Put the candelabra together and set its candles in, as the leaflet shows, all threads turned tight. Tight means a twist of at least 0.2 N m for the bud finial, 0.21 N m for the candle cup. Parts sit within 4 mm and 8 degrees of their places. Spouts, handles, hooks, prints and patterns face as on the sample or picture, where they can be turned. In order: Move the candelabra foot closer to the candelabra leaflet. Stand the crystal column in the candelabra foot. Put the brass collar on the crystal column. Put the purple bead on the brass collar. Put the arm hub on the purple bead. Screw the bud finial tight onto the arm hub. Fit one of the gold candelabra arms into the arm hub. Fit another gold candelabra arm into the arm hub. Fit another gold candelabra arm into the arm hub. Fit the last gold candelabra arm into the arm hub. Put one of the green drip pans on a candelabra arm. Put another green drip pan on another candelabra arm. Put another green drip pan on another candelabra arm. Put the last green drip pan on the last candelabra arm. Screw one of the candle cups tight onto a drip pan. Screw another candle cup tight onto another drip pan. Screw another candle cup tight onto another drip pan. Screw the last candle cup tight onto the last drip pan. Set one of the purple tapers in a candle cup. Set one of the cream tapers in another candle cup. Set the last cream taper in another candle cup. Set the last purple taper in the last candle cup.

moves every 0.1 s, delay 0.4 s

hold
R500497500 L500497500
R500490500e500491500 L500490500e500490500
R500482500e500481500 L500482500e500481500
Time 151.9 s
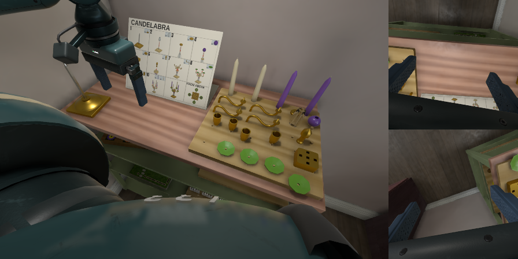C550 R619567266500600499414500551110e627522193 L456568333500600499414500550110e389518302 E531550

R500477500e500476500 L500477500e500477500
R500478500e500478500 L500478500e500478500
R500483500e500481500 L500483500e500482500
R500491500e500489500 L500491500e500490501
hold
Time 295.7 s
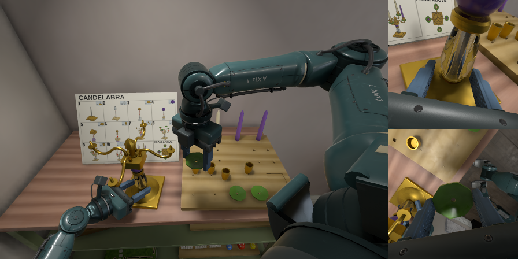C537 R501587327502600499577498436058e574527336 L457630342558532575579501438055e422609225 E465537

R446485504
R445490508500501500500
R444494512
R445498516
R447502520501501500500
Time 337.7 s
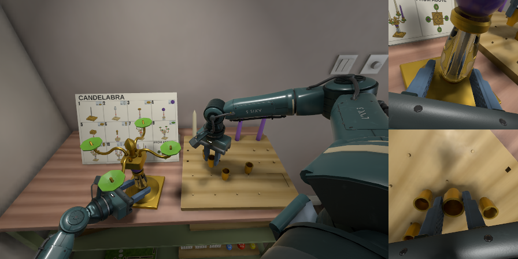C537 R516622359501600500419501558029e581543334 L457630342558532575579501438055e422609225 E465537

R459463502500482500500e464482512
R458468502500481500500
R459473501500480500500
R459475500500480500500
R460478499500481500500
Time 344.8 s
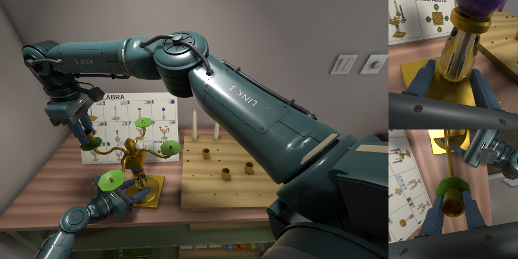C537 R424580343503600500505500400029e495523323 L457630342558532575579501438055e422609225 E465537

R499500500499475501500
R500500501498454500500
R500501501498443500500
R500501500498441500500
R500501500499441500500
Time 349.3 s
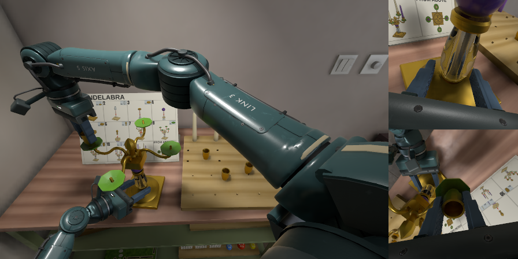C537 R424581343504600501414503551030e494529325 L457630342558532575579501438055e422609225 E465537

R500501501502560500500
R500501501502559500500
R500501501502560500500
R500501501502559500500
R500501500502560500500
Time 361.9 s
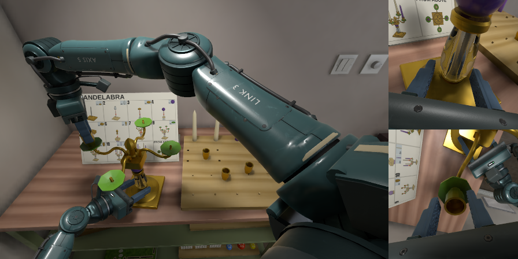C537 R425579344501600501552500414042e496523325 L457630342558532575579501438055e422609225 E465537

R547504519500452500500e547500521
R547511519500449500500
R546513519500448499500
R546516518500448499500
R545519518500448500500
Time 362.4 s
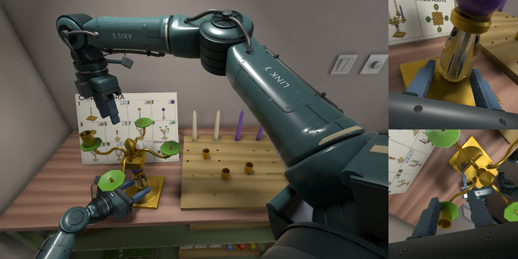C537 R443569352500600500586500449047e512516332 L457630342558532575579501438055e422609225 E465537

R544521518500448500500
R544523517500448499500
R543525517500449499500
R542526517500449500500e536513499
R542528516500450500500
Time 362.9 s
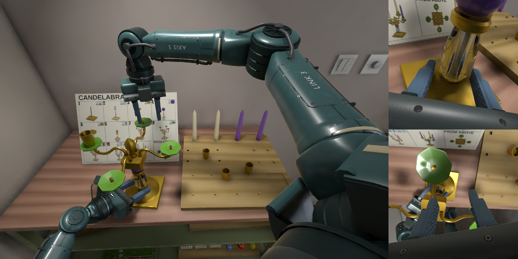C537 R465576361500600500595500531047e537522341 L457630342558532575579501438055e422609225 E465537

R541530515500451500500
R540533515500452499500
R537535515500455500500
R534538514500459500500
R531541512500462500500
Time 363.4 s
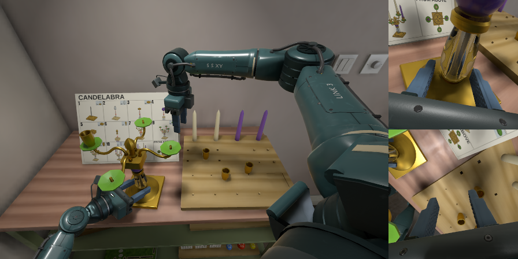C537 R490591370500600500523500597047e557530341 L457630342558532575579501438055e422609225 E465537

R524542509500470500500e510513497
R518541507500478500500e503511499
R509532504500487499500
R504521502
R500510501500499500500
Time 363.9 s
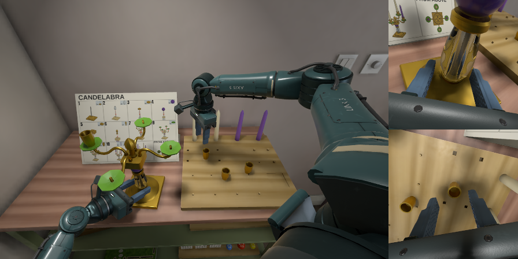C537 R507608376500600500455500589047e569539339 L457630342558532575579501438055e422609225 E465537

hold
hold
hold
hold
hold
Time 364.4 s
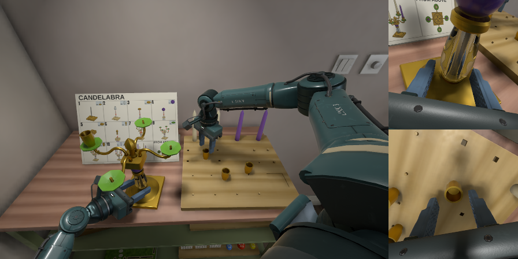C537 R512623378501600499437501578047e570543339 L457630342558532575579501438055e422609225 E465537

hold
R499500500
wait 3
R500505501
R501511501500499500500
R501516501
R500518501
R500517500
R500513500
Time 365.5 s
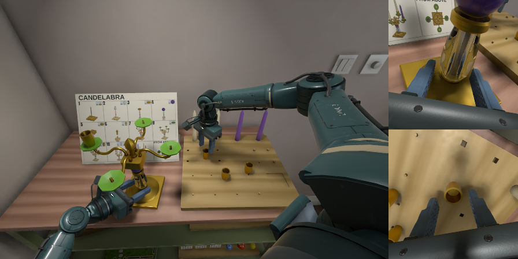C537 R512624378501600500437501578047e570544339 L457630342558532575579501438055e422609225 E465537

R500508500
hold
hold
R500500501501500500460
R500500501500500500460
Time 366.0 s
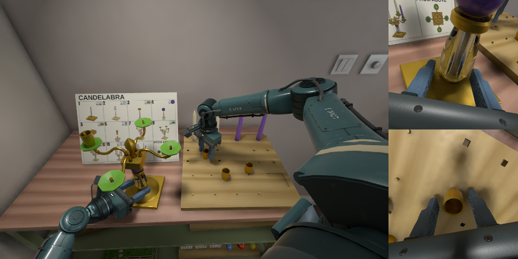C537 R512632378501600500436501577047e568547339 L457630342558532575579501438055e422609225 E465537

R500500500500500500460
R499501500500500500466
hold
hold
R500500501
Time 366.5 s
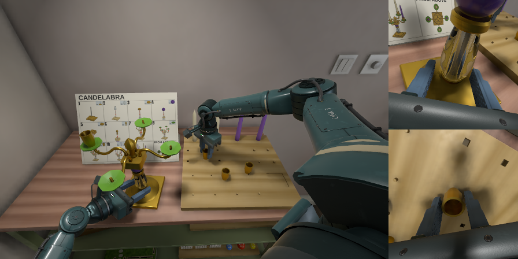C537 R512632379501600500436500577034e568547339 L457630342558532575579501438055e422609225 E465537

R500494501
R500487501
R499483500
R500484500
R500490501
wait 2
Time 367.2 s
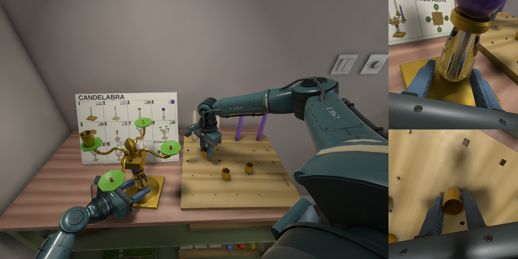C537 R512630378501600500436500577029e568546339 L457630342558532575579501438055e422609225 E465537

hold
hold
hold
R500501500
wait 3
R499493500500499500500
R497485500500497500500
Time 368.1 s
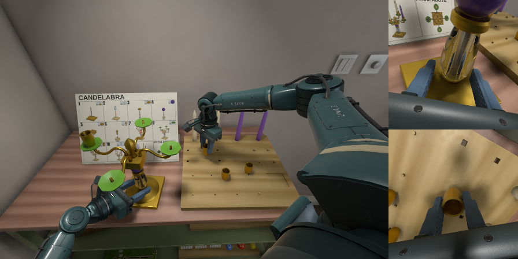C537 R512625379501600500436500577029e569545339 L457630342558532575579501438055e422609225 E465537

R490473499500491500500
R482464498499484500500
R474459497499478500500e487484504
R472460497499474500500e482482505
R470462497500473500500
R470465497500472500500
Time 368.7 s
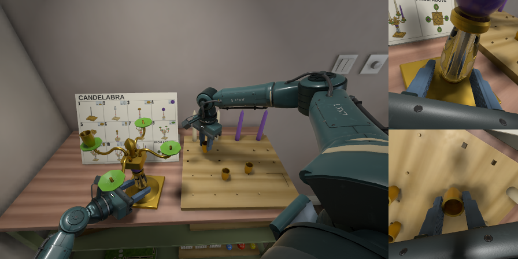C537 R511619378501600500432500573029e570543339 L457630342558532575579501438055e422609225 E465537

R470467497499472500500
R470470496499472500500
R470471496500473501500
R470473496500473501500
R470474497499472500500
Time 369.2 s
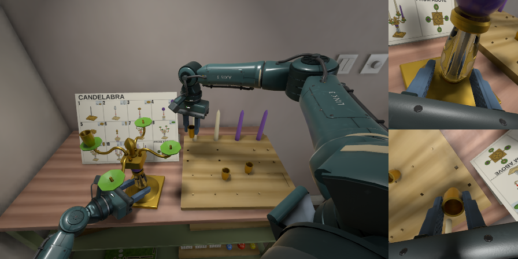C537 R496598376501600500406501535029e561534341 L457630342558532575579501438055e422609225 E465537

R469475497499472500500
R469477496500472501500
R470480496500472501500
R470482497500472501500
R470484497500473501500
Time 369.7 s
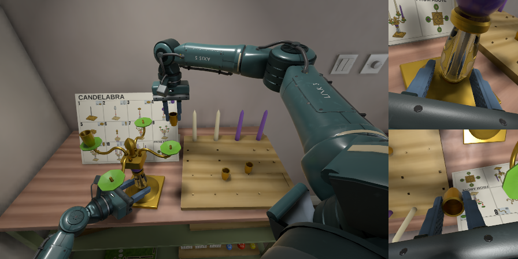C537 R480583374501600498401500485029e547529342 L457630342558532575579501438055e422609225 E465537

R472490497500474500500
R474497497500476501500
R482506498500483501500
R491511500500491500500
R497509501
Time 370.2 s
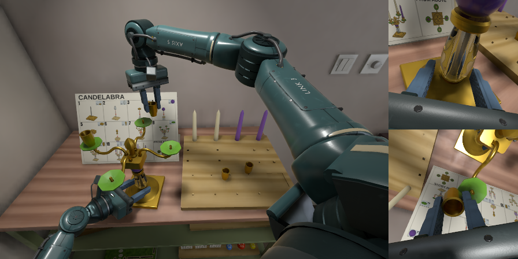C537 R466573372500600498418499442029e531526341 L457630342558532575579501438055e422609225 E465537

R499504500
hold
hold
R500500501
hold
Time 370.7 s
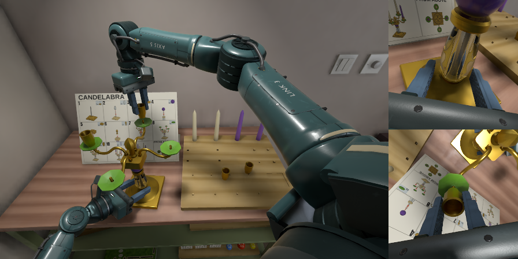C537 R456574371501600497440498420029e522527339 L457630342558532575579501438055e422609225 E465537

hold
R500499501
hold
R499500501
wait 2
R500505500
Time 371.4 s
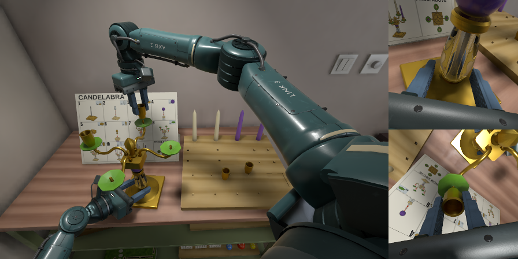C537 R456574371501600497440498420029e522527339 L457630342558532575579501438055e422609225 E465537

R499509500
R499510501
R500510501
R500509500
R500510499499500500500
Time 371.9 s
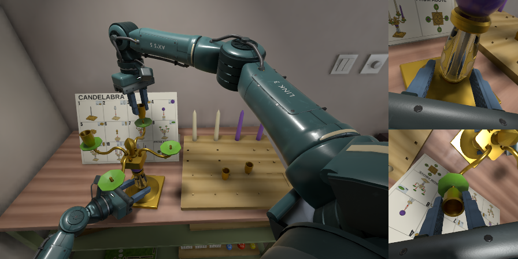C537 R456575371501600498440498420029e522527339 L457630342558532575579501438055e422609225 E465537

R500510499e500502501
R500510498e500502501
Re502502500
hold
hold
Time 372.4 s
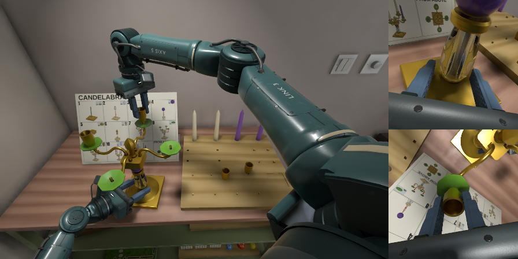C537 R456578371500600498440499420029e522529340 L456630342558532575579501438055e422609225 E465537

R500503499
R500498499
R500496500
R500496500
R500496500
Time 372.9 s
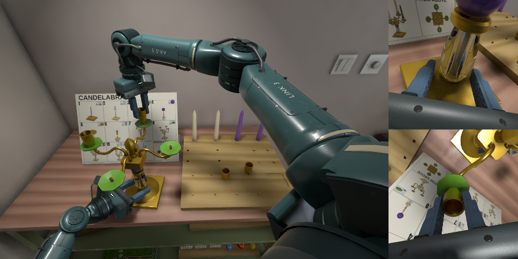C537 R456578371500600499440499420029e523528340 L457630342558532575579501438055e422609225 E465537

hold
hold
hold
R500501501
R500503501
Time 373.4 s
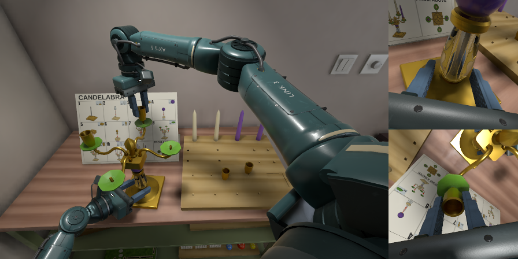C537 R456576371500600497440498420029e522527339 L457630342558532575579501438055e422609225 E465537

R500506501501500500500
R499508501
R499507500500500500500
R500507499
hold
hold
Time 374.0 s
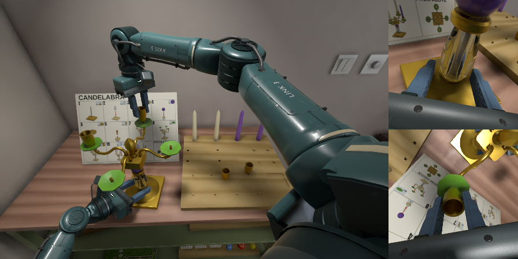C537 R456577371500600498440498420029e523528339 L457630342558532575579501438055e422609225 E465537

R500502499
R500498500499500500500
R499496500
R499496500
R499497500
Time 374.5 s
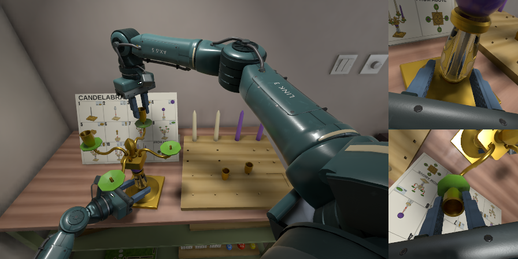C537 R456578371500600499440499420029e523528340 L457630342558532575579501438055e422609225 E465537

hold
hold
R500500500
hold
hold
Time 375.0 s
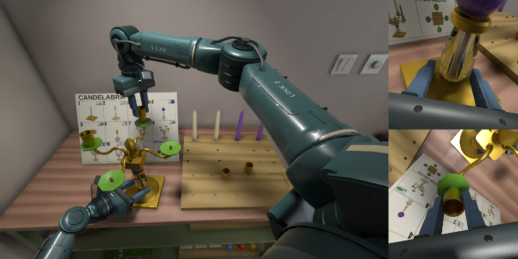C537 R456576371500600498440498420029e523528339 L457630342558532575579501438055e422609225 E465537

R500501501500500499500
R501503502
R501506502
R500508502
R500507500499500500500
R500507499
hold
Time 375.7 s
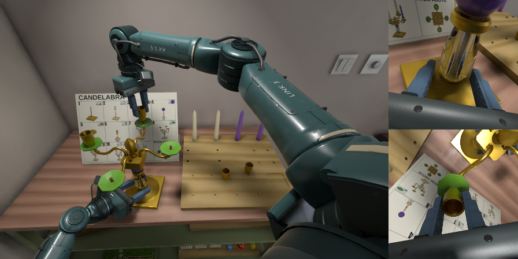C537 R456576371500600498440499420029e522528339 L457630342558532575579501438055e422609225 E465537

hold
R499501499
R500497499
R499496499
R499496499500501500500
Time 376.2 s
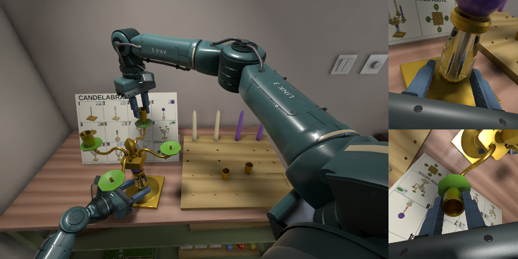C537 R456578372500600498440499420029e523528340 L457630342558532575579501438055e422609225 E465537

hold
R500499500
hold
hold
R499501500
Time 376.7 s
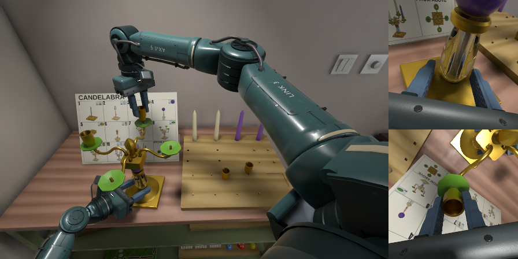C537 R456576371501600497439498421029e522528339 L457630342558532575579501438055e422609225 E465537

R499503500
R499506501
R500508501
R500507500
R500505500
hold
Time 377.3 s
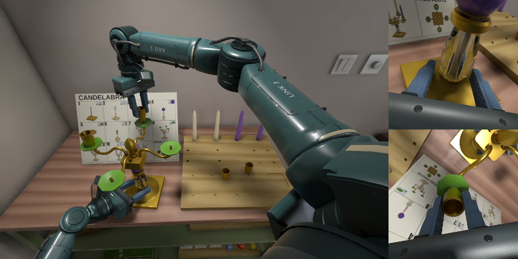C537 R456577371501600497439498421029e522528339 L457630342558532575579501438055e422609225 E465537

hold
hold
R500502500
R501504501
hold
hold
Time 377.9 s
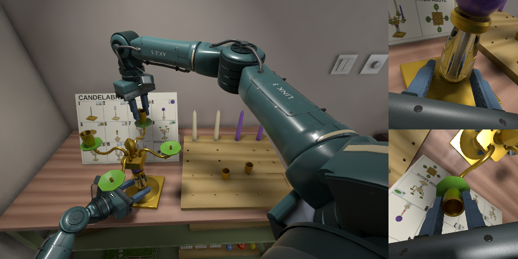C537 R456579370501600497439498421029e523529339 L457630342558532575579501438055e422609225 E465537

hold
R500501501501524499500
R500501501501549498500
R500502501500560498500
R499502501500561498500
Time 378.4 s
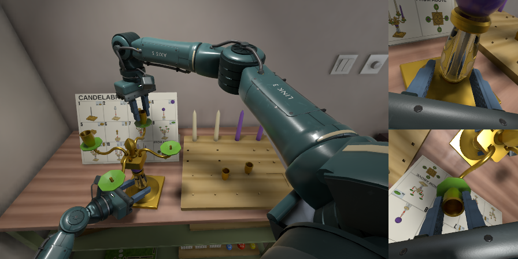C537 R456580370500600497439498421029e523529340 L457630342558532575579501438055e422609225 E465537

R500502501501561498500e498494500
R500501501501561498500
R500501501501561498500
R500502501500561498500
R500502501500561498500
